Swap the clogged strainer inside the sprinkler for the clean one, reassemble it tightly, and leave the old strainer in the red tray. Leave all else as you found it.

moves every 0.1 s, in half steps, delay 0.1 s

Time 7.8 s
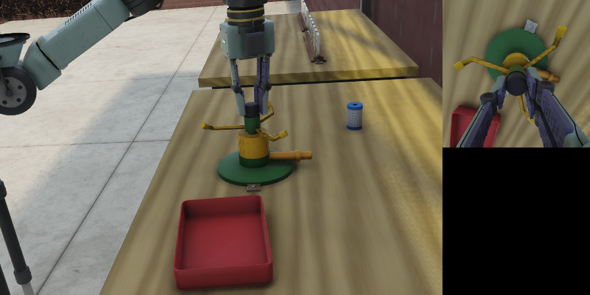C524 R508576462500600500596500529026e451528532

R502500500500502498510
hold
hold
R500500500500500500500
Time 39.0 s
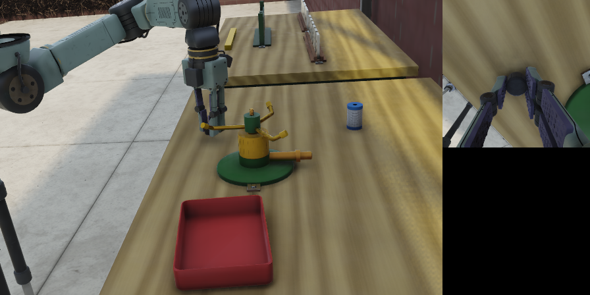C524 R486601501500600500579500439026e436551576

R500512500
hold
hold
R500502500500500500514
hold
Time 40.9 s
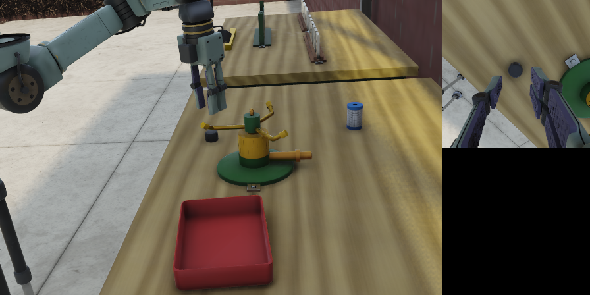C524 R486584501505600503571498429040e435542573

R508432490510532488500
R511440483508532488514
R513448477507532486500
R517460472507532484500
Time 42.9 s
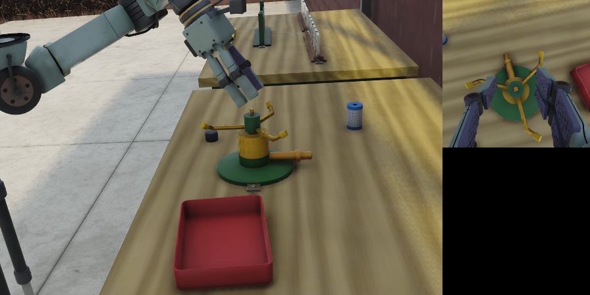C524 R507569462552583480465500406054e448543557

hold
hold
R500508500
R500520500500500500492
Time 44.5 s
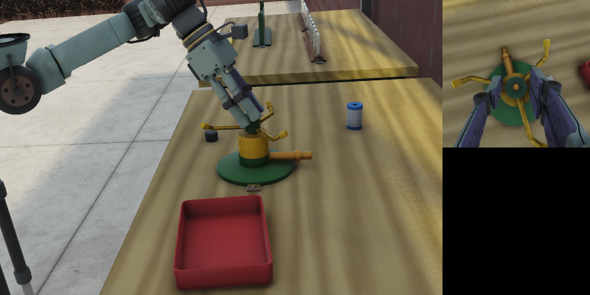C524 R507579463552583480464500407034e448548559

hold
hold
hold
hold
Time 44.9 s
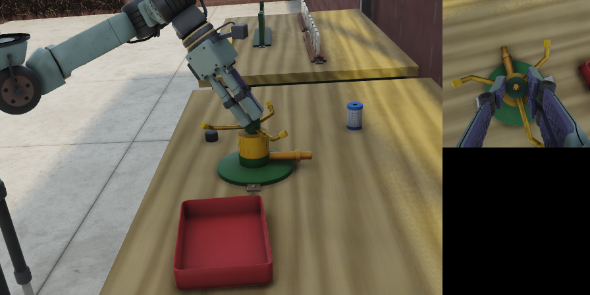C524 R507579463552583480464500407029e448548559

hold
R500486500
R500468500
R500446500
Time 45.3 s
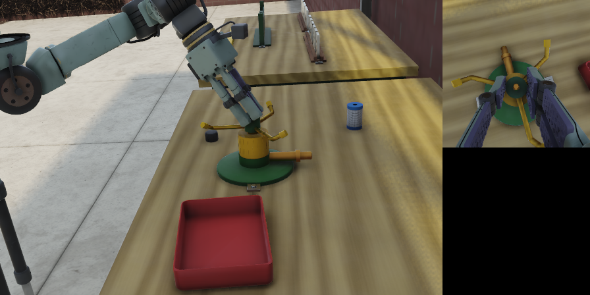C524 R507578463552583480464500407028e448547559

R500432498e499476486
R510438490
R526456478
R551474459500502498500
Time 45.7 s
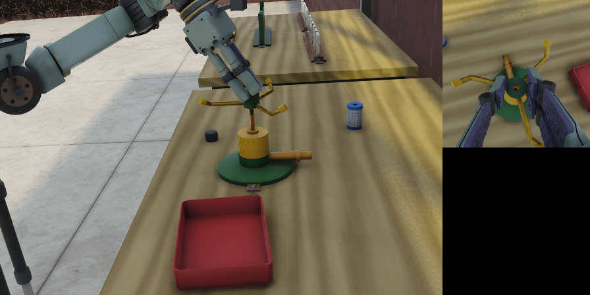C524 R508566462552583480464500407028e448542556

R572488442500504498500
R582496432500504498500
R583498429500504498500
R585498429
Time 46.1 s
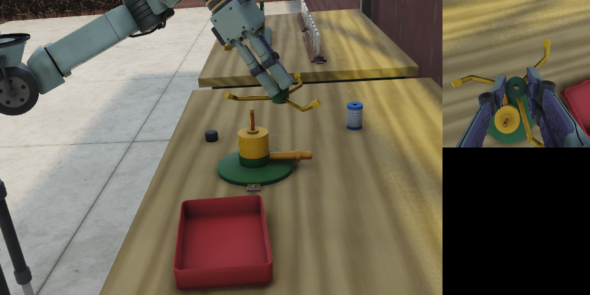C524 R524562448551583479462500408028e456541535

R585504429500504498500
R576522435
R570544442499504496500
R554572456
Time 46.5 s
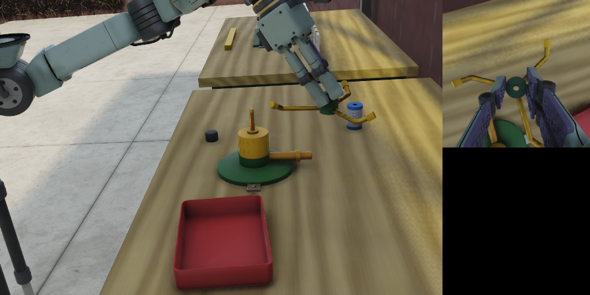C524 R540564435550584478460500408028e460543518

R538594469500504498500
R524602480
R514604489500504498500
R505588495
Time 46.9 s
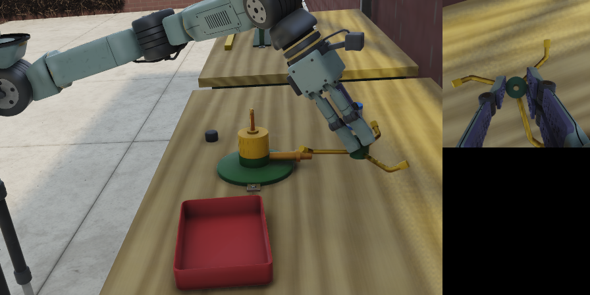C524 R549582428550583477457500410028e463552510

R502566500
R500542498
R500526500
R498512500
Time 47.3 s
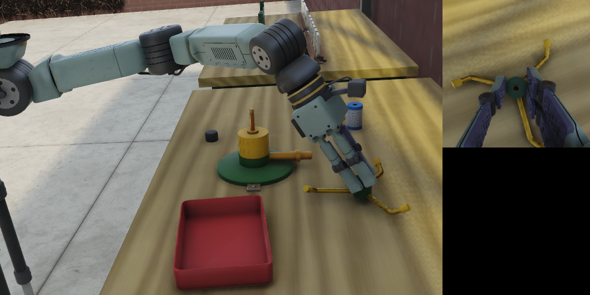C524 R550598427551583476456500410028e464560513

hold
hold
hold
R500502500500502502517
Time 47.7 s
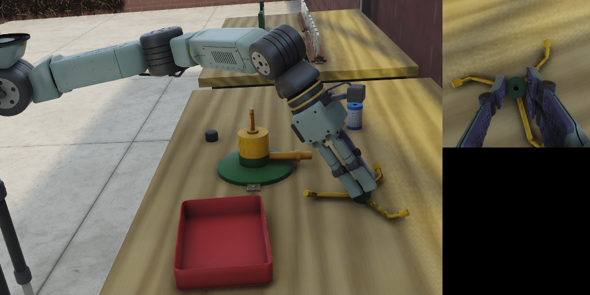C524 R550599427551583475456500410028e464560513

hold
R500502500500500500500
hold
hold
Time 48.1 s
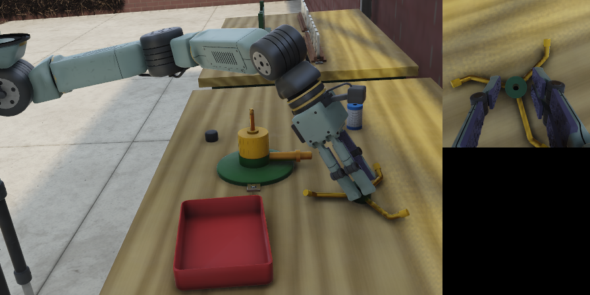C524 R550599427550583475456500410046e464561513

hold
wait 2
R500486500
R500470500
R500446500503504503500
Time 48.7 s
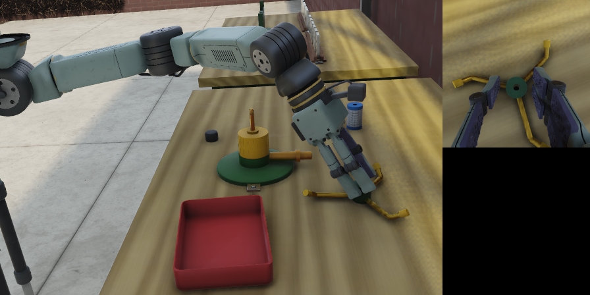C524 R550597427550583475456500410046e464560513

R498424502504510507500
R493410504506516511500
R488402511511520512532
R477408517511526514500
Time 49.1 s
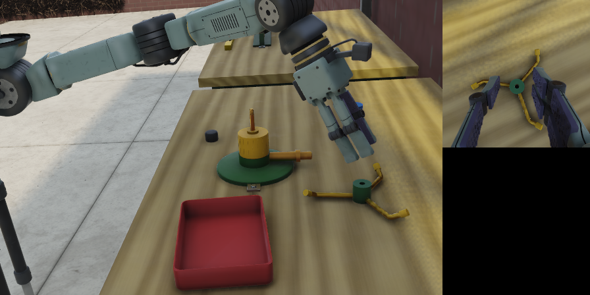C524 R549580428543587474448500415046e463553508

R465420528514528516500
R451440541515528515500
R439464552517528515500
R431486562517526515500
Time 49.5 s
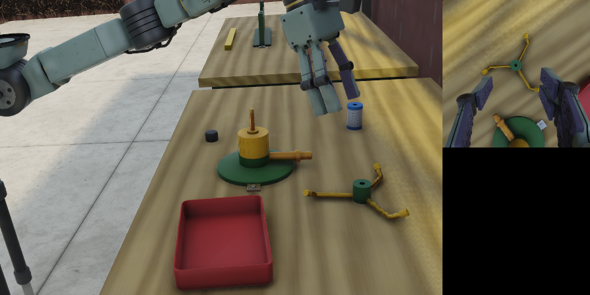C524 R540565435528593476431502428070e459543502

R422498568517528515500
R417502571517528515500e502504577
R417504573519528514500
R423508570519528514500
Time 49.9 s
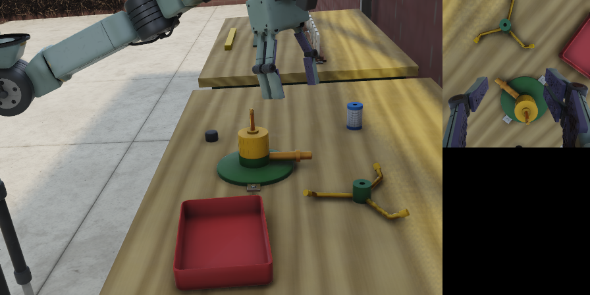C524 R523563449514598484417503444078e459541518

R427516562518528517500
R446534546517524515500
R464548532517522511500e498508527
R481546518512516508500e495498517
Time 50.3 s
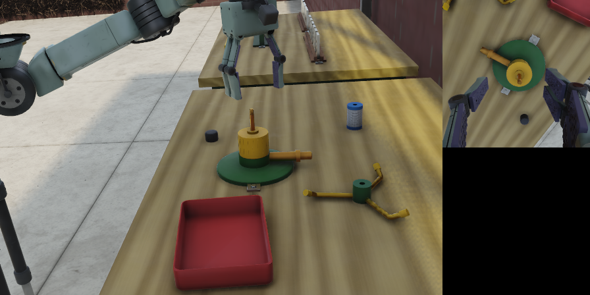C524 R509570462502600497407501464078e458542531

R491534508507508505500e499500506
R498520502e500504502
hold
hold
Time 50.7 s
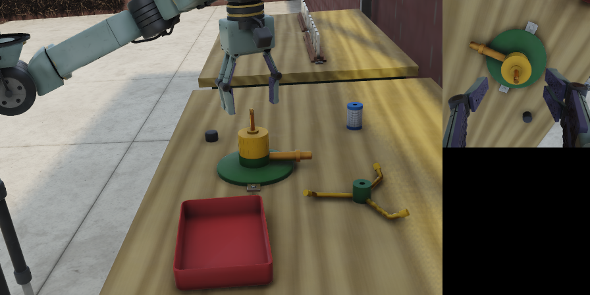C524 R508574462500600500405500467078e458542532

hold
R500510500
R500524500
R500540500
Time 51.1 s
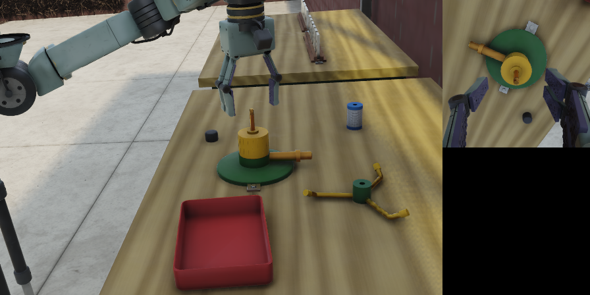C524 R508577463500600500405500467078e458544533

R500552500500502500492
R500556500
R500552500500500500500
R500538500
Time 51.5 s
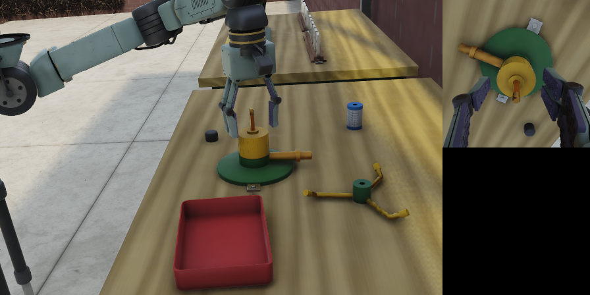C524 R508587462500600500405500468070e459548535

R500526500
R500514500
hold
hold
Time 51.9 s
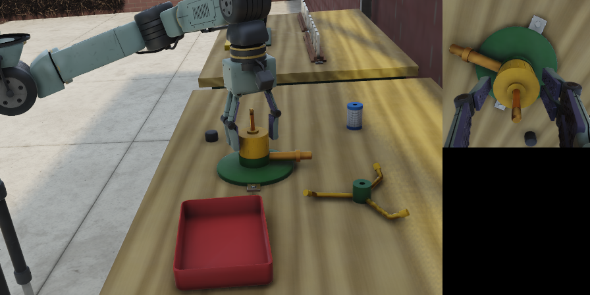C524 R508592462500600500405500468070e459551536

R500500500500500500474
R500500500
hold
hold
hold
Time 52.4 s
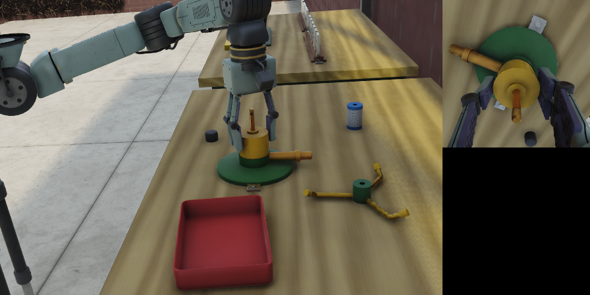C524 R508592462500600500405500468056e459551536

hold
hold
hold
hold
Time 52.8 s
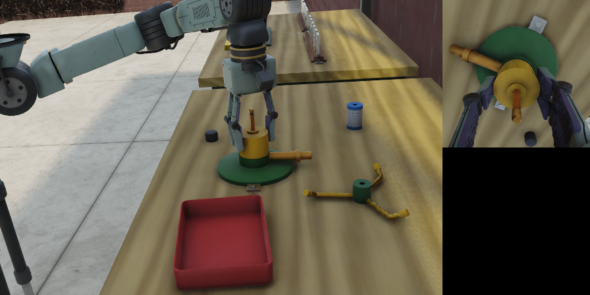C524 R508592462500600500405500468055e459551536

hold
R500500500500458500500
R500498500500416500500
R500498500500400500500
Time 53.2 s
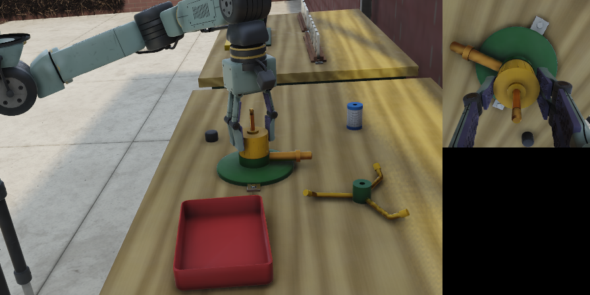C524 R508592462500600500410500457055e459550536

R500498500500398500500
R500498500500398500500
R500498500500398500500
R500498500500398500500
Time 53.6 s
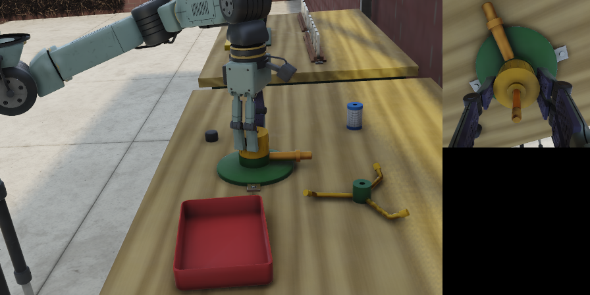C524 R508592463500600500464500407055e458547536

R500498498500398500500
R500498498500398500500e496488499
R500498498500400500500
R500498500500400500500
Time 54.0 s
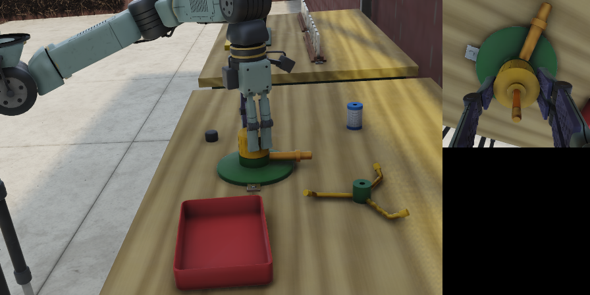C524 R508592463500600500539500408055e457544536

R500498500500398500500
R500498498500400500500
R500498498500398500500
R500498498500400500500
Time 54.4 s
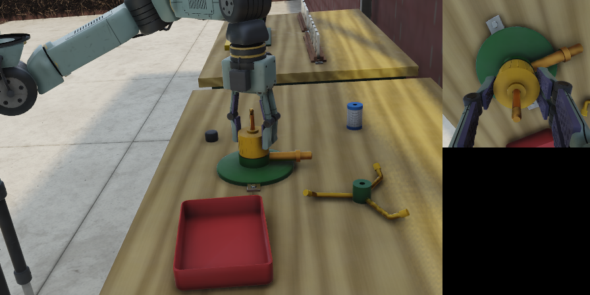C524 R508592463500600500592500461055e456539536

R500498500500408500500
R500500500500442500500
R502500500500478500500
hold
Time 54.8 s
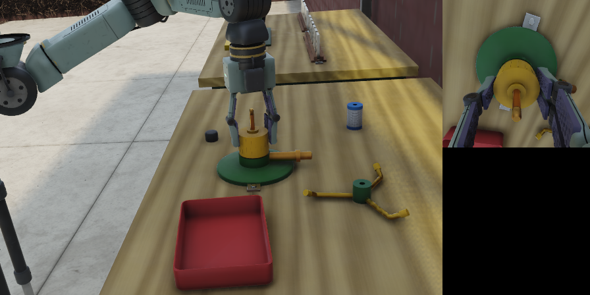C524 R508591463500600500597500522055e454535535

hold
R500500500500500500511
hold
hold
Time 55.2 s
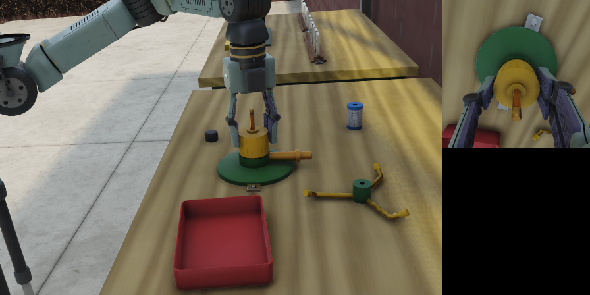C524 R508591462500600500597500524061e454535535

hold
hold
hold
R500500500500526500500
R500500500500570500500
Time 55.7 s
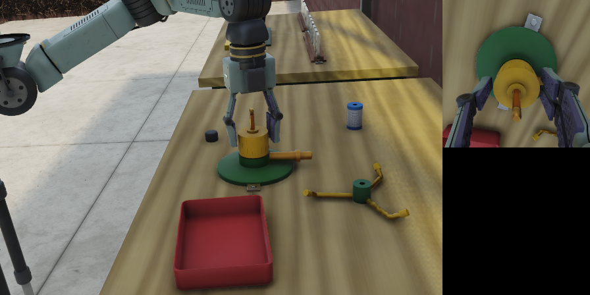C524 R508591463500600500597500524066e454535535

R502500500500598500500
R500500500500606500500
R500500500500608500500
R500500500500610500500e511526502
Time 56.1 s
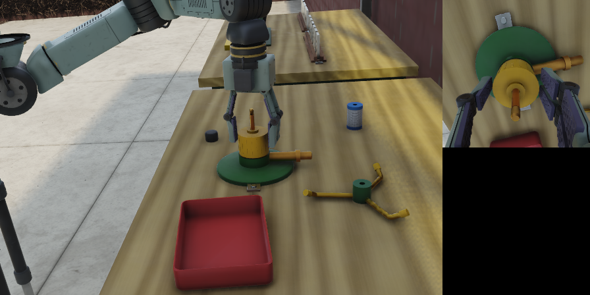C524 R508591462500600500592500460066e455539536

R500500500500608500500
R500500500500606500500
R500500500500608500500
R500500500500610498500
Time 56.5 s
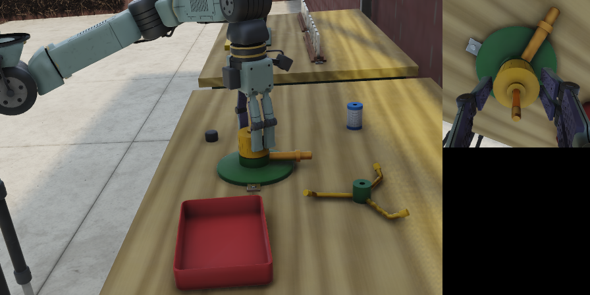C524 R508591462500600500533500406066e457544536

R500502500500610500500
R500500500500608500500
R500500498500610500500
R500500500500610500500
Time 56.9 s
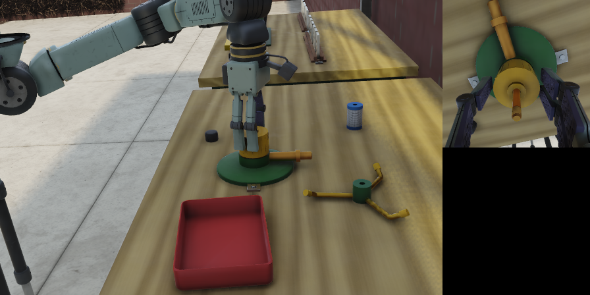C524 R508591463500600500453500412066e458548536

R500500500500608500500
R500500500500610500500
R500500500500612500500e498496500
R500500500500608500500
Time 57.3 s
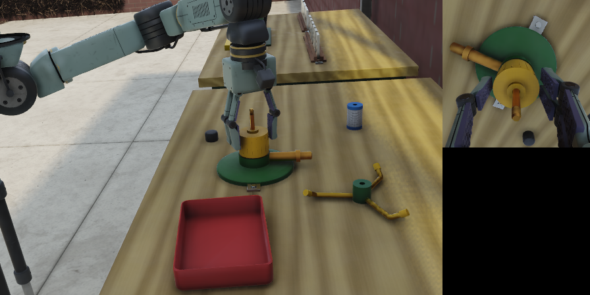C524 R508591462500600500403500476066e459551536

R500500500500606500500
R500500500500608500500
R500500500500612500500e500498500
R500500500500610500500e496486501
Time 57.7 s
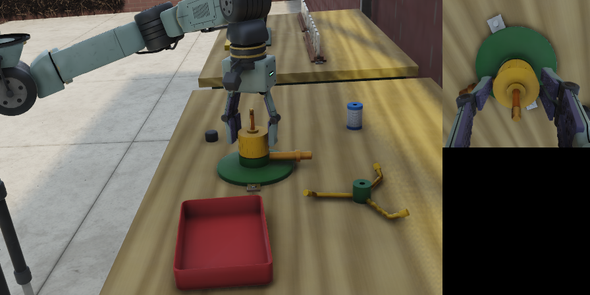C524 R508591463500600500416500554066e459551536

R500500500500610500500
R500500500500610500500
R500500500500610500500
R500500500500610500500
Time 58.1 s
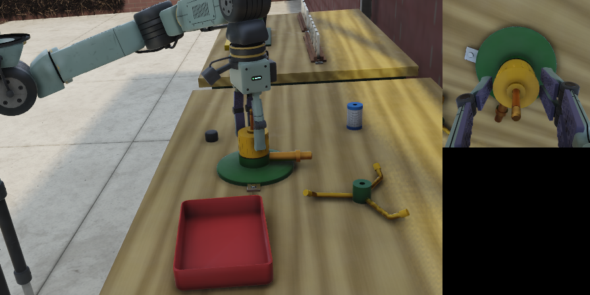C524 R508591463500600500483500599066e459551536

R500500500500610500500
R500500500500610500500
R500500500500584500500
R500500500500542500500
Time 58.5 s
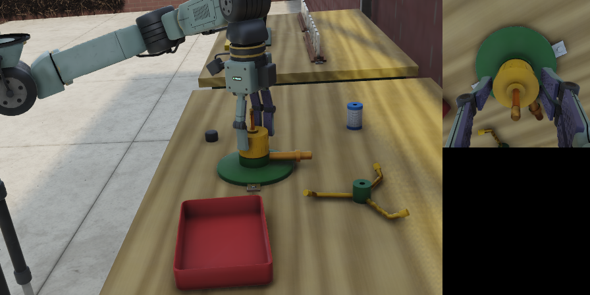C524 R508591463500600500561500579066e460553536

hold
hold
R500500500500500500478
hold
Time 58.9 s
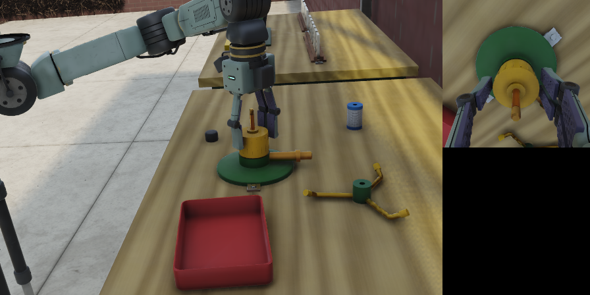C524 R508591463500600500575500567066e460554536

hold
hold
hold
hold
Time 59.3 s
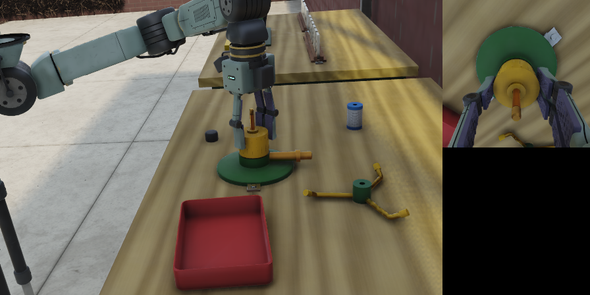C524 R508591462500600500575500566056e460554536

hold
hold
R500500500500474500500
R500500500500430500500e492468502
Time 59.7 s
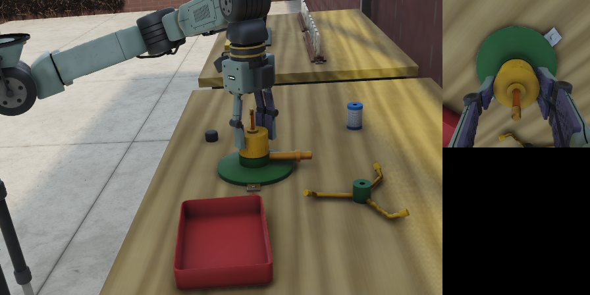C524 R508591462500600500575500566055e460554536

R500500500500402500500
R500500500500394500500
R500500500500390500500
R500500500500390500500e494476499
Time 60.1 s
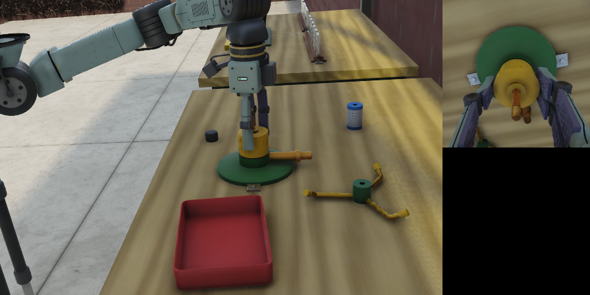C524 R508591462500600500520500598055e459548536

R500500500500390500500
R500500500500390500500e498490498
R500500500500392500500
R500500500500392500500
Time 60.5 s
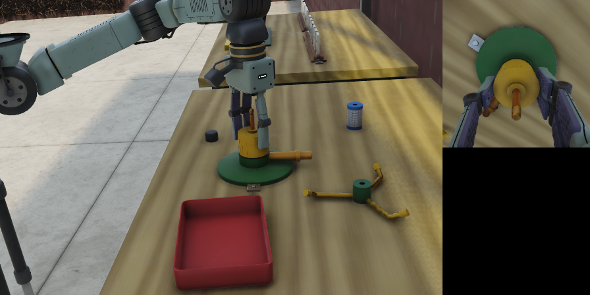C524 R508591462500600500440500580055e457545536

R500500500500390500500
R500500500500390500500
R500500500500390500500
R500500500500388500500
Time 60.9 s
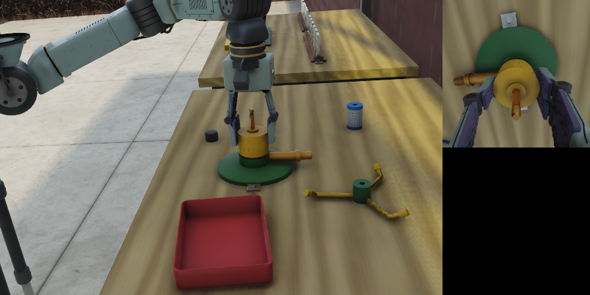C524 R508591462500600500401500512055e456541536

R500500500500388500500e496490499
R500500500500392500500e500502500
R500500500500392500500e502510502
R500500500500392500500
